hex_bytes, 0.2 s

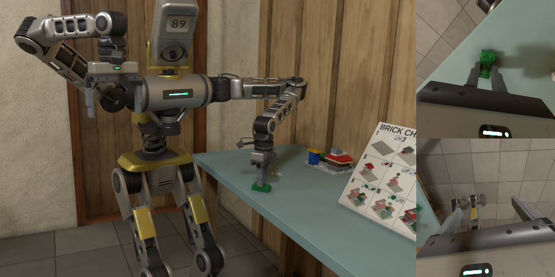R -230 154 945, 0 100 0, -84 0 -55, 110. L 197 466 1302, 0 100 0, 52 0 86, 25. Base. Camera 497, 0 23 97, 100 -1 0

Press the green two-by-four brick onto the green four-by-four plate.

8008008008008008000007FC8307657FF7FE81DFFF800800800
